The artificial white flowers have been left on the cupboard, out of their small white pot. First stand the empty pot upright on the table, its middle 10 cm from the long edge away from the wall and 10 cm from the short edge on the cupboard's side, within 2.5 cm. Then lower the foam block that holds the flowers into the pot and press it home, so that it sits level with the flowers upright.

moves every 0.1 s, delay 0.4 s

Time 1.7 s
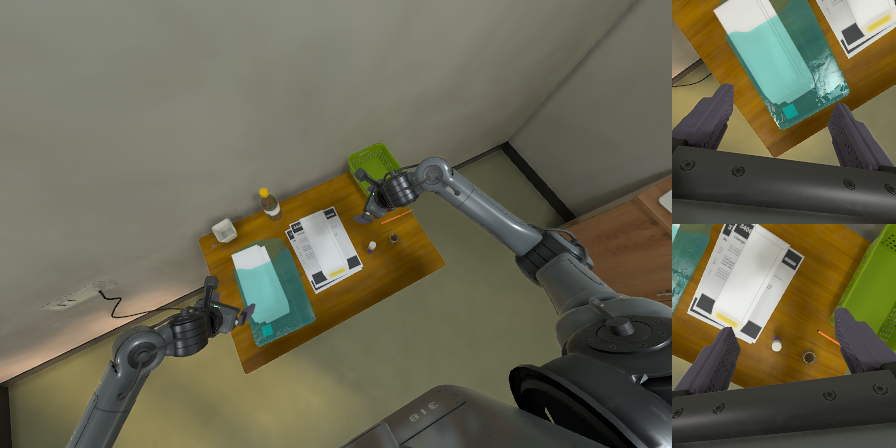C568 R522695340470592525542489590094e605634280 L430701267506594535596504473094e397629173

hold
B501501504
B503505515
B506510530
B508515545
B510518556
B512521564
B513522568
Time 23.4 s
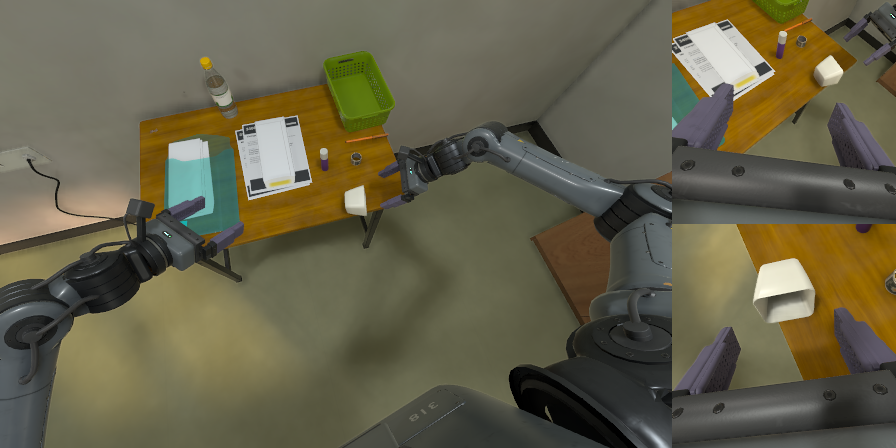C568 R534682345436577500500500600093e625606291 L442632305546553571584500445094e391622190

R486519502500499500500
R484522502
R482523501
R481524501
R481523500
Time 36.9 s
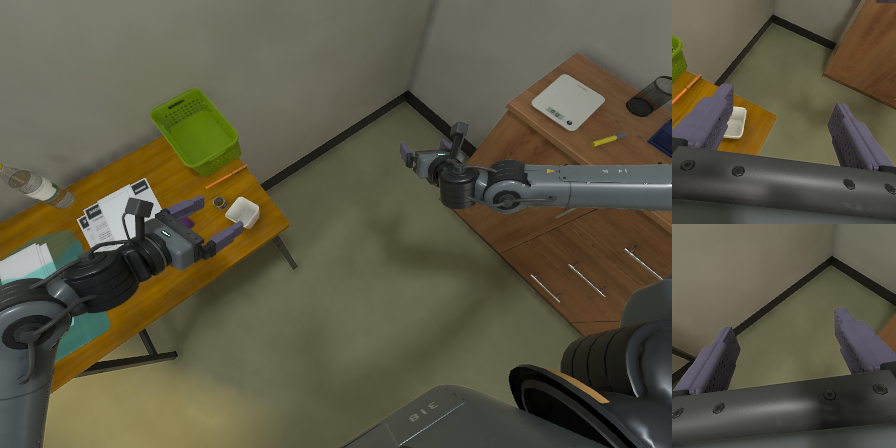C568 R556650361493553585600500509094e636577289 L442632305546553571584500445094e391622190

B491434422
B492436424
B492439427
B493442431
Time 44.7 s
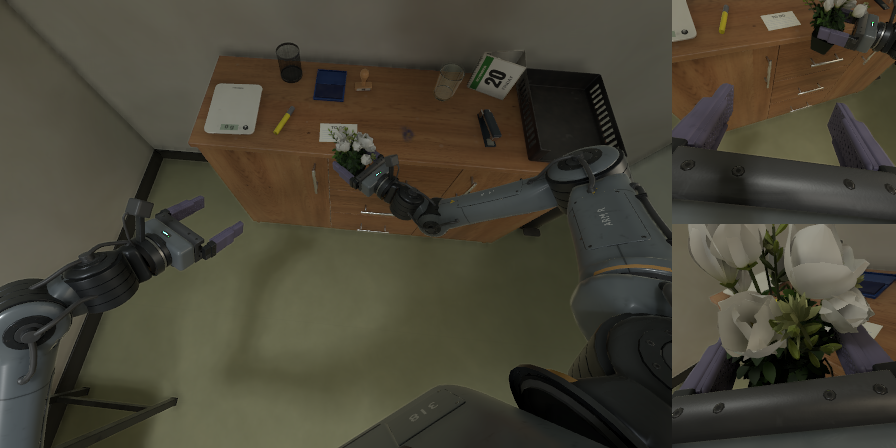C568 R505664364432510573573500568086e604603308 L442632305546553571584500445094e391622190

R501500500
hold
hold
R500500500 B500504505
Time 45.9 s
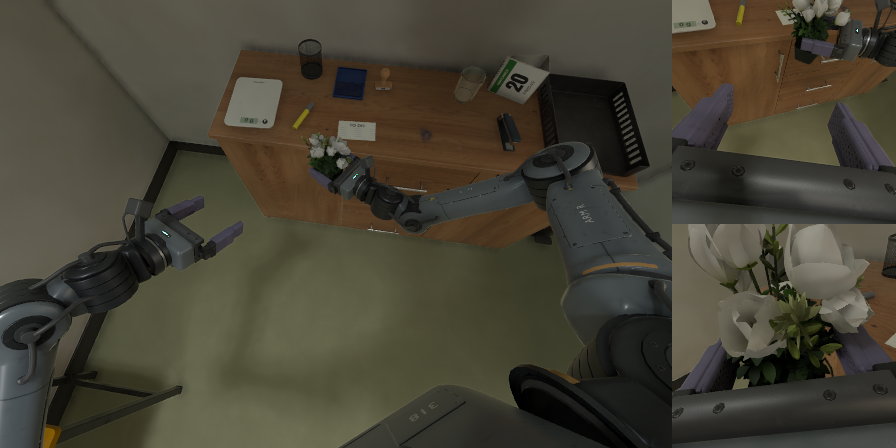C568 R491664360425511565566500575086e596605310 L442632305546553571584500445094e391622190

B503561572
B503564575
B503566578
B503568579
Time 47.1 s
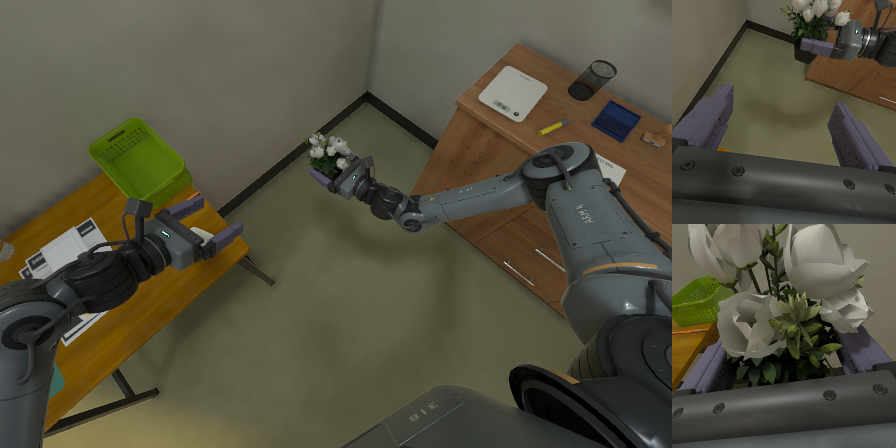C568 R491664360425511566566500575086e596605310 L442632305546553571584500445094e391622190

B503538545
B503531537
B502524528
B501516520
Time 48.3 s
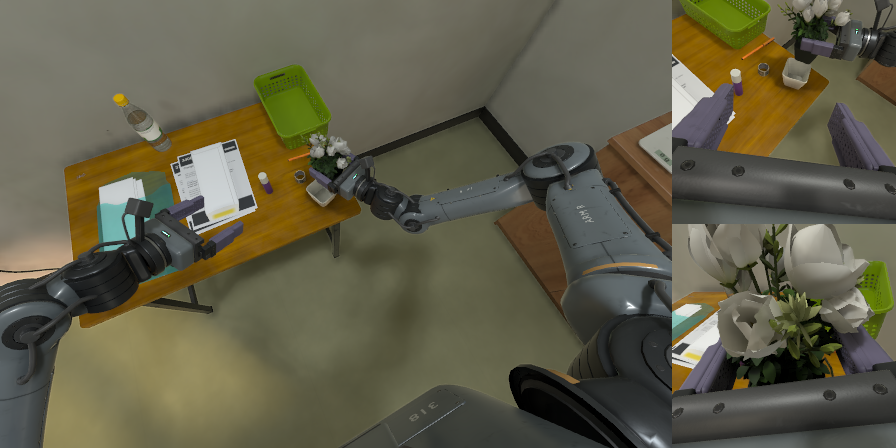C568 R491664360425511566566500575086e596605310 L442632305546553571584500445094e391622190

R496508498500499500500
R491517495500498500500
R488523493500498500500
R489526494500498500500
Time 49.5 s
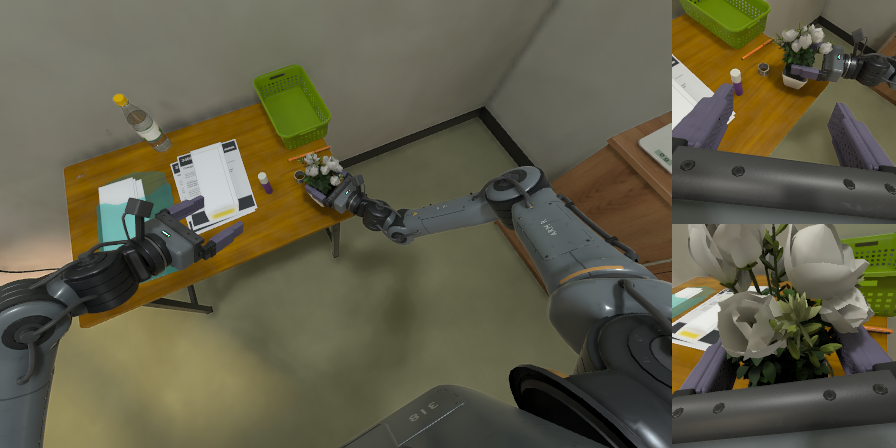C568 R486683357423511563563500577086e586618306 L442632305546553571584500445094e391622190

R500514498
R501513498e493505498
R501512498
hold
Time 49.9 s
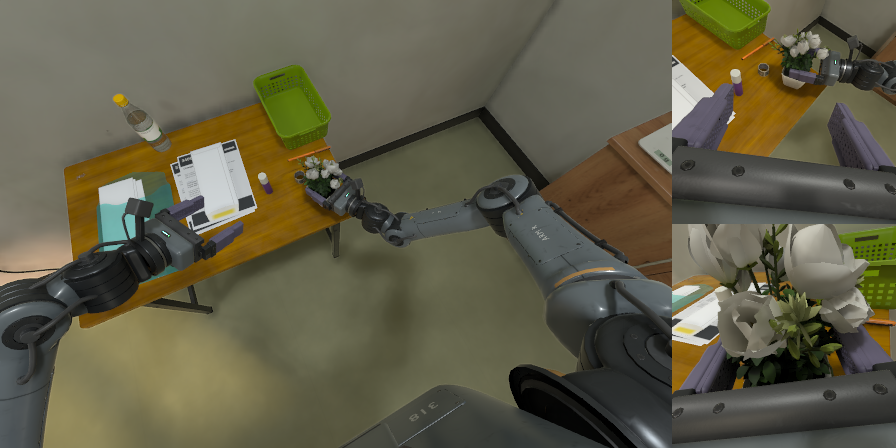C568 R486687358423510563563500577086e583622304 L442632305546553571584500445094e391622190

hold
R502512496
R502511496
R502508496
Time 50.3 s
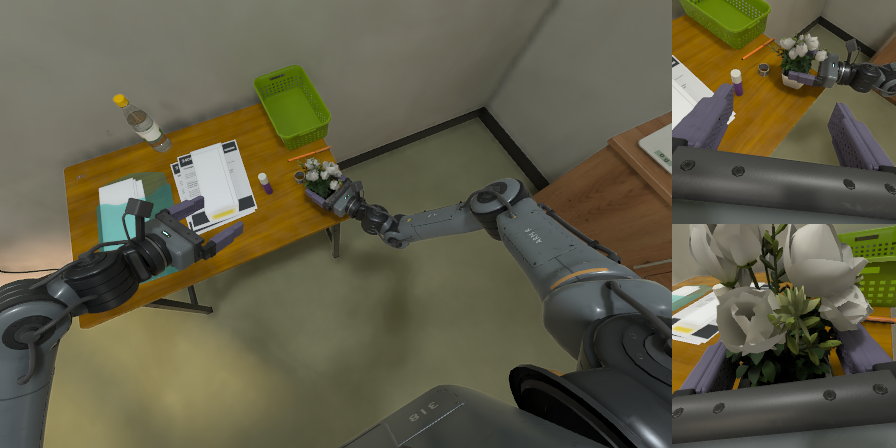C568 R485689358423508563564500577086e581623303 L442632305546553571584500445094e391622190

R502505496
R502501496
R502497497
hold
R500497501
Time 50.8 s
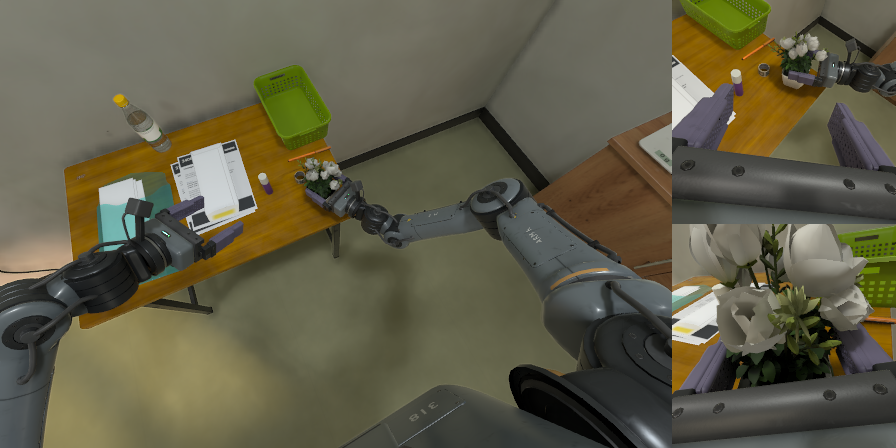C568 R485689358423508563564500577086e581623303 L442632305546553571584500445094e391622190

hold
hold
hold
R500502500
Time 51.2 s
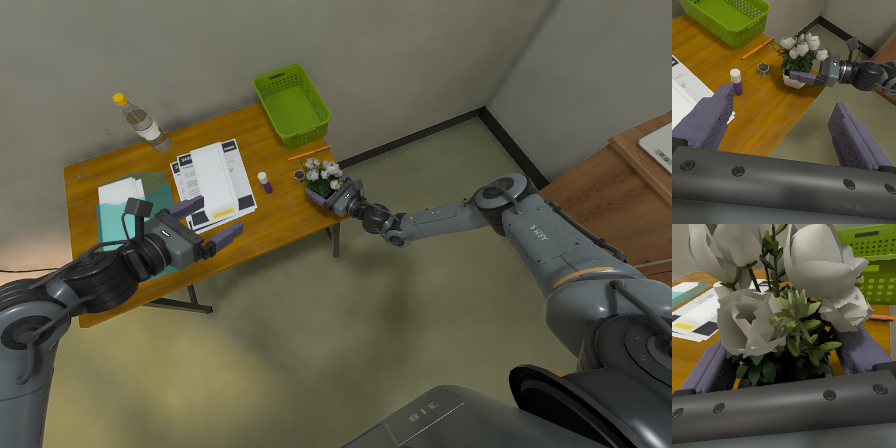C568 R486688357423511563564500577086e583621304 L442632305546553571584500445094e391622190

R500505500
hold
R500502500
hold
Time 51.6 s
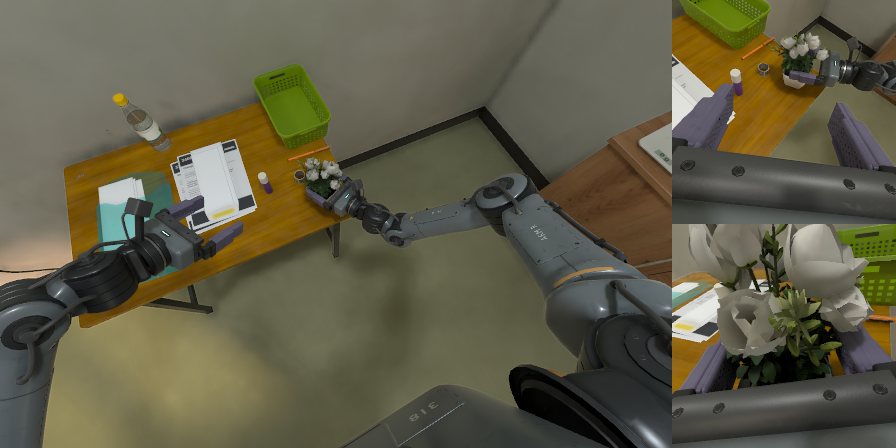C568 R486688357423511563563500577086e583621304 L442632305546553571584500445094e391622190

hold
R500500500500500500500
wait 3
R500500500500500500510
hold
hold
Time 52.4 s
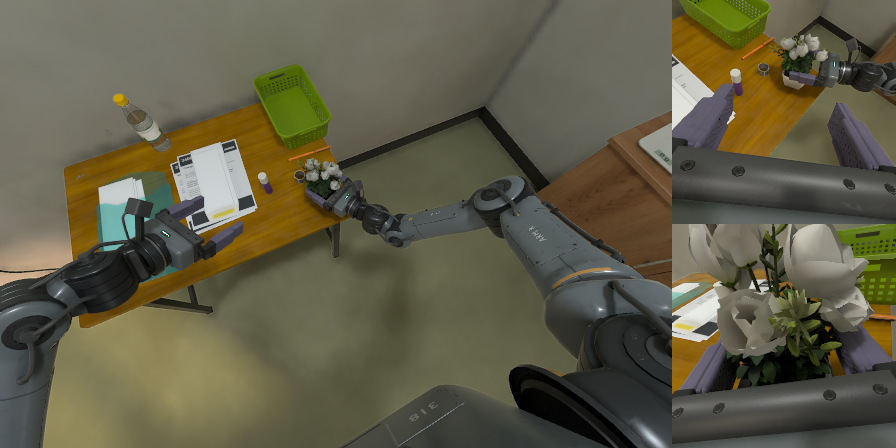C568 R486689357423510563563500577086e582622304 L442632305546553571584500445094e391622190

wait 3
R503500498
R509501493
R518501487
R526501479
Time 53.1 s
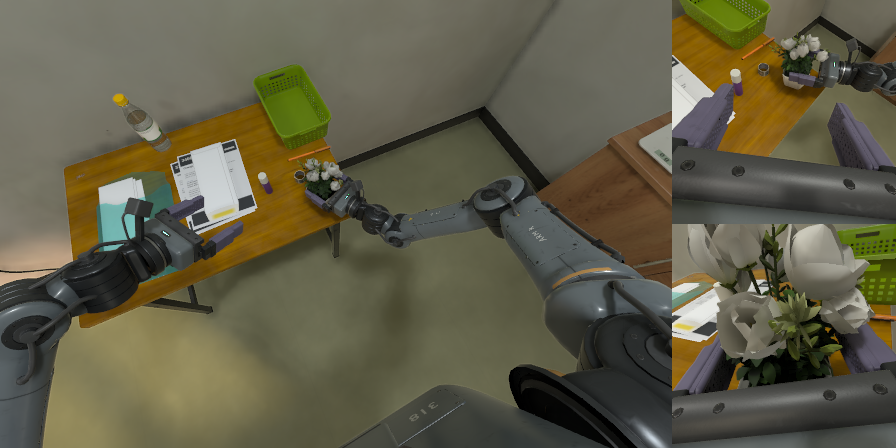C568 R486689357423510563563500577094e582622304 L442632305546553571584500445094e391622190

R531500475
R532499473
R532496474e525491496
R531490475
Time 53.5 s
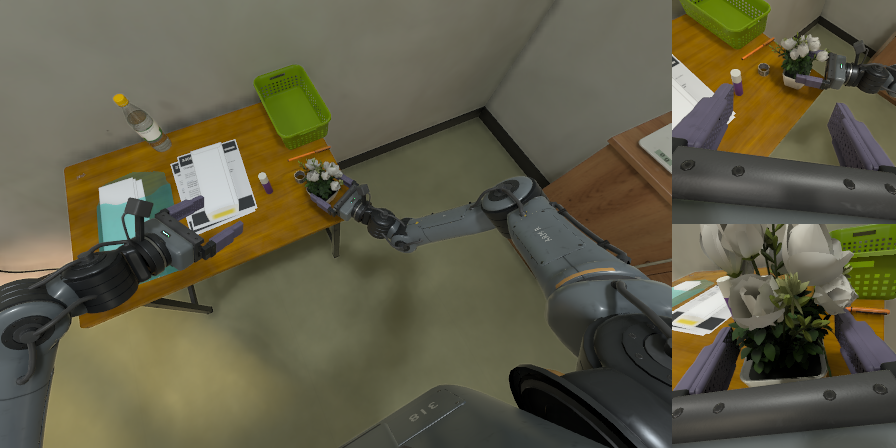C568 R491689353423510563563500577094e586622303 L442632305546553571584500445094e391622190

R529485477500500500500e531488493
R524484480e530489491
R517487486
R508493494
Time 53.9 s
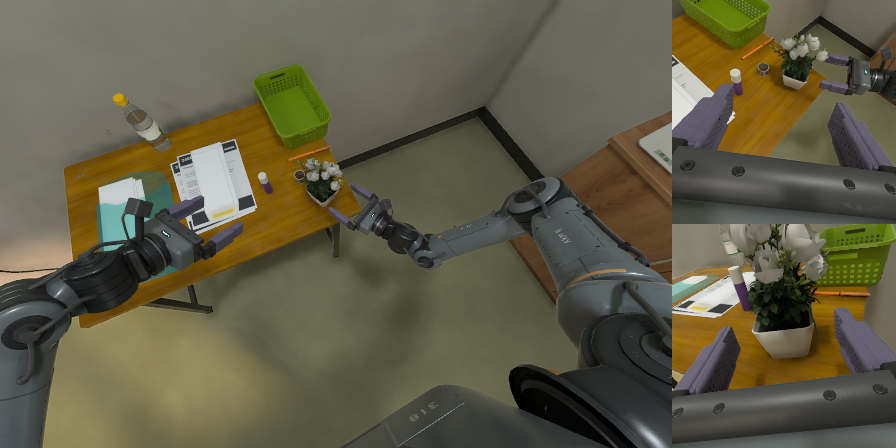C568 R506687341423511563563500577094e597619301 L442632305546553571584500445094e391622190

hold
hold
hold
hold
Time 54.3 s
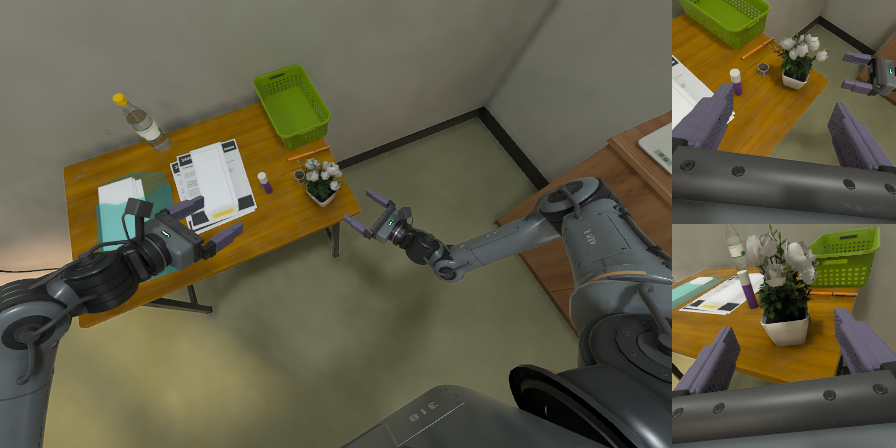C568 R515681334423511563564500577094e609614298 L442632305546553571584500445094e391622190

hold
hold
hold
hold
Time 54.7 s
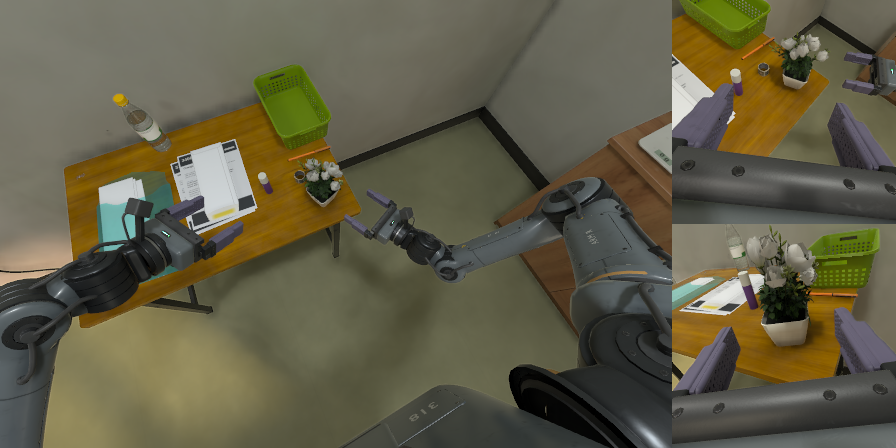C568 R515681334423511563563500577094e609614298 L442632305546553571584500445094e391622190

hold
hold
hold
hold
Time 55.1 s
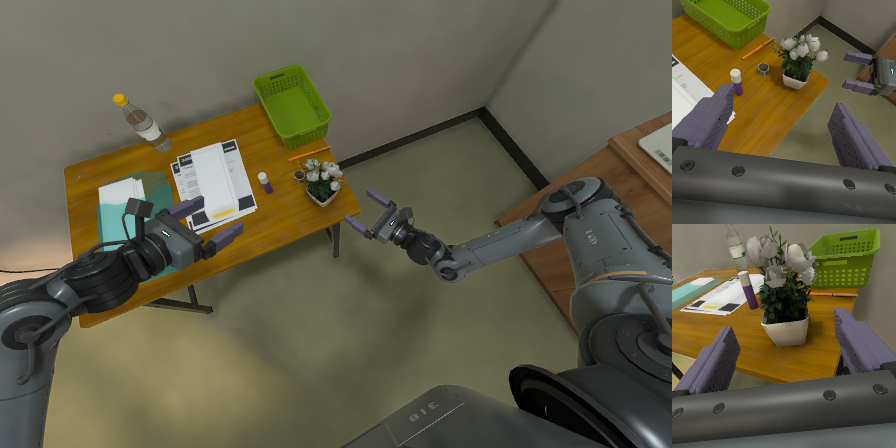C568 R515681334423511563563500577094e609614298 L442632305546553571584500445094e391622190

done
